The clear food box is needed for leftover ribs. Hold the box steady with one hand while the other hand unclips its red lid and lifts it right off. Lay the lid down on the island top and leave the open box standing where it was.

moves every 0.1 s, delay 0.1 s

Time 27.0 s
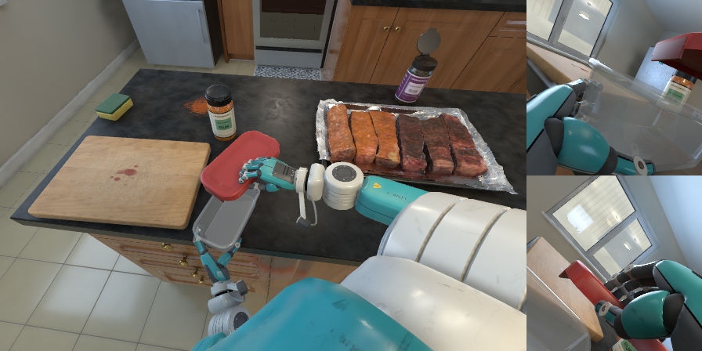C553 R493589314432571518433430526010t511528580i515548582m502548583r491546580l482545572e569564273 L478613298532504595591525468063t510501582i513416572m503420577r492423577l484431567e466586224 E462553

R514505539496511498500
R514508539496511499500
R514510538496512499500t506530474i499480492l500501501
R512515531497510498500
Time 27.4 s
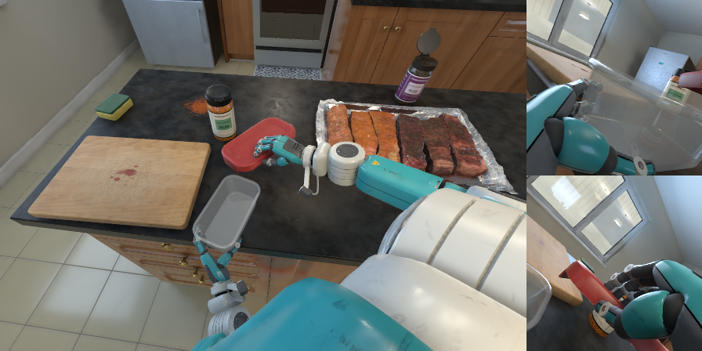C553 R499591332438574524437434541010t511528580i515548582m502548583r491546579l482545572e566564279 L478613298532504595591525468063t510501582i513416572m503420577r492423577l484431567e466586224 E462553

R508521521498507498500
R504527511499505499500
R502529504499503500500
R501526501499502500500m501490495l500498500
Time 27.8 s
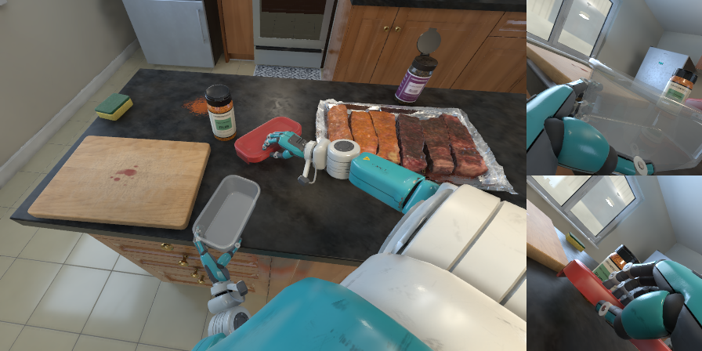C553 R503600342442577528441437551010t511528580i517547582m503548583r492546580l482546573e560568282 L478613298532504595591525468063t510501582i513415572m503420577r492423577l484431567e465586224 E462553

R500520499e484514496
R500515499500501499500
R500512499i496480492m500490496l500500499
R500510499
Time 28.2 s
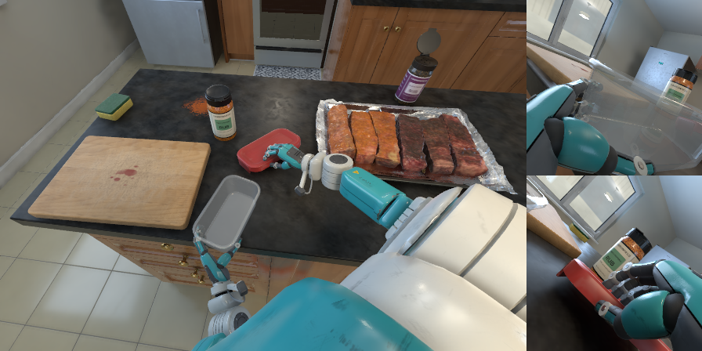C553 R503610343443577528442438553010t511528580i517547582m503548582r492546580l482545573e554574281 L478614298532504595591525468063t510501582i513416572m503420577r492423577l484431567e466586224 E462553

R500508499
R500507499i501481493l500499500
R500506499
Rt505527476i502480492m500487496l500498500
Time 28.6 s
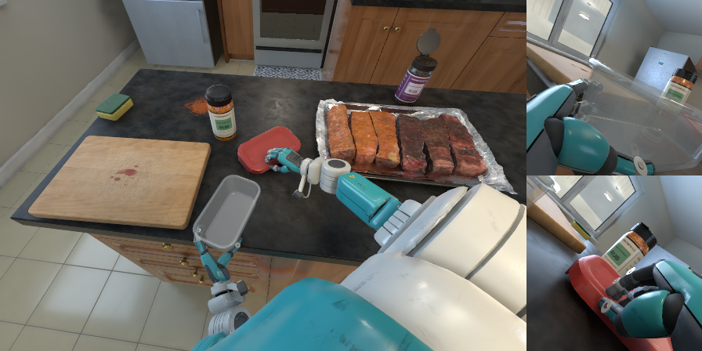C553 R503613343443577529442437552004t511532578i511545581m503547582r491546579l482545572e551576281 L478614298532504595591525468063t510501582i513416572m503420577r492423577l484431567e466586224 E462553

hold
hold
L500500499
R500501498r500496500l500498500
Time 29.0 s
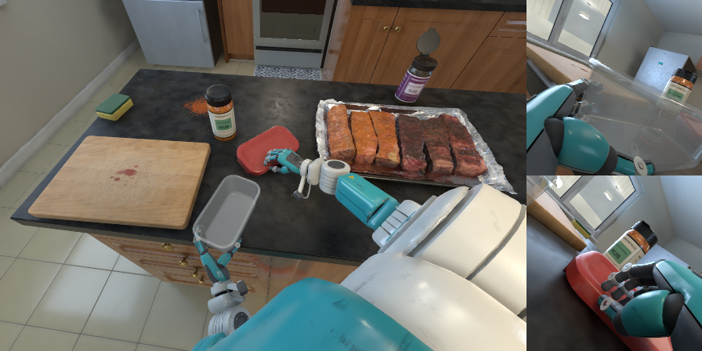C553 R503614343443577529442437553005t513532579i517546582m503547582r492546579l482544572e550576281 L478614298532504595591525468063t510501582i513416572m503420577r492423577l484431567e466586224 E462553

hold
hold
Rt503526478i496480492m500489497 Lt498481500i500504502m500509502r501505502l499501501
R500500498t500514491i496488496m500494499r500499500l500504501 Lt500497500i500501500m500501500r500501500l499500500
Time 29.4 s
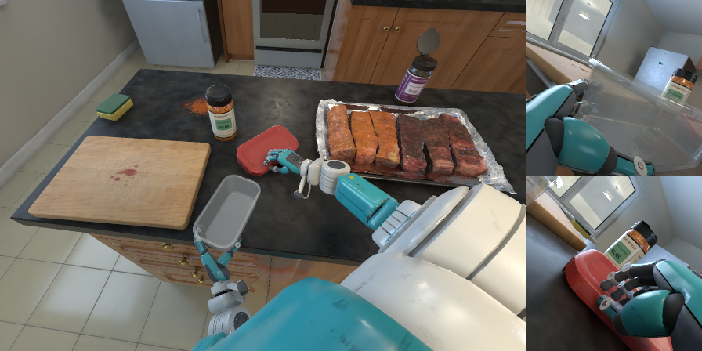C553 R503614343443577529442437553005t513532579i518546582m503547582r492546580l482542572e550576281 L478613298532504595591525468063t510501582i513416572m503420577r492423577l483431567e466586224 E462553

Rt498491501i497498499m500501500r500503500l500509501 Lt500502500i500498499m500498499r500498499l500499499
R500498499t497473507i500510502m500506501r500506500l500510500 Lt499504498i500498498m500496497r500496497l499497498
R500497498t498473506i500509501m500507501 L500499498t499507497m500493494r500490492l498492494
R499496498t499482503m500506501 Lt498517490i500499499m500493494r500491493l495486486
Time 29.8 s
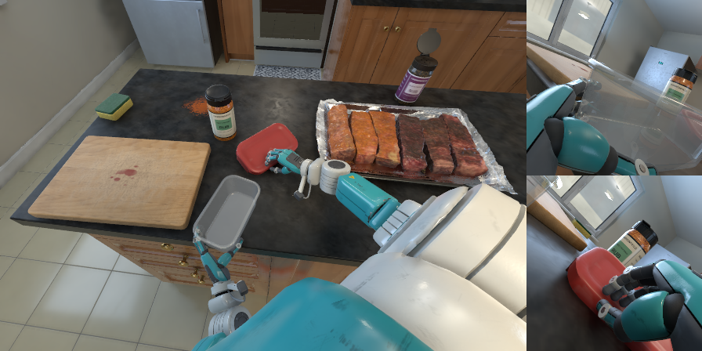C553 R503614343443577529442438553015t510523581i514547583m503549582r492550580l482551572e550576281 L478614298532504595591525468063t510505581i513414571m503417575r492420575l484429566e466586224 E462553

R499497498 L499498498t499517491i501499500m500496497r500493494l495487486
R500496498i500501500m499500500 Lt501513491l497491488
R501492497m500499500 L498498495t501506495r500499499l499496494
R502487496 L497499491t501503497l500499499
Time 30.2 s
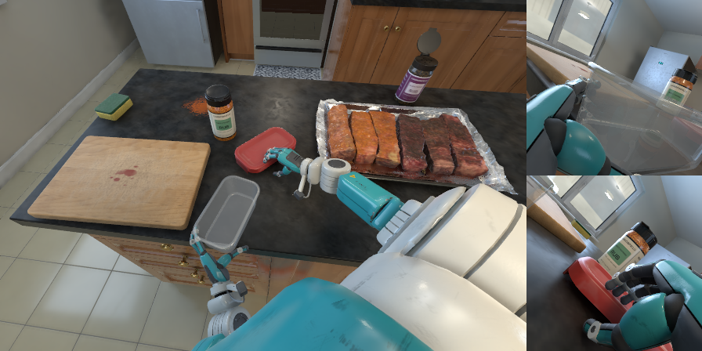C553 R503612342443577528442438553031t510511582i514551582m502553583r492551580l482552572e552576280 L478613297532504595591525468063t509522572i514413570m503412571r492412568l479416553e465586223 E462553

R502478494m500499500 L494499484l500500501
R501470491500499499500m500499500 L491499478
R495465484500496496500 L489497473
R488465478499494493500 L488496471
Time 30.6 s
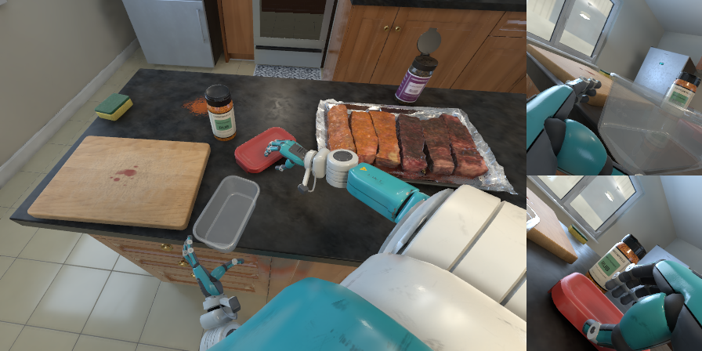C553 R503601339445579527439439551031t510510582i514551583m502551583r492551580l482552572e562567280 L474613289532504595591525468063t510524570i514413570m503412571r492412568l479417554e460587214 E462553

R484471471499492491500 L490497476
R483479466499490490500 L493498484
R483489463498490489500 L497498492
R484496463498490489500
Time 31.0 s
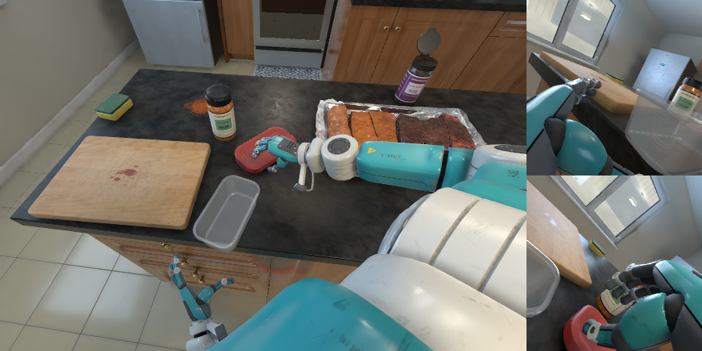C553 R497592326454587518425451544031t510510582i514551583m503551583r492551580l482552572e568548289 L471612282532504595591525468063t510524570i514413570m503412571r492412568l479417554e456586207 E462553

R486498464499490489500 L500500498
R488499464499490488500
R488502462498490488500
R486506458498490489500
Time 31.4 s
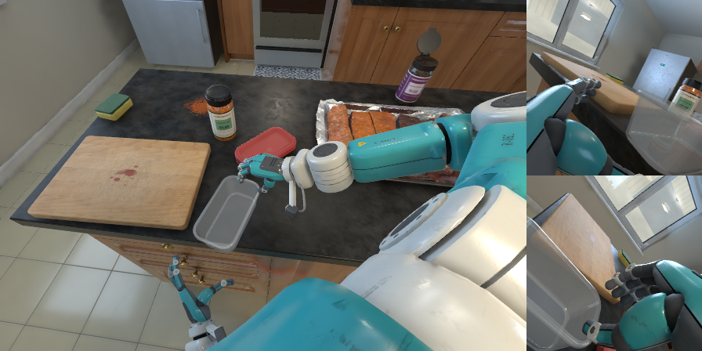C553 R492592313465593512414463535031t510510582i514551583m503551583r492551580l482552572e566541294 L471612282532504595591525468063t510524570i514413570m503412571r492412568l479417554e456586207 E462553

R486508458499491491500
R489508467499494494500
R493506479499497497500
R496503490
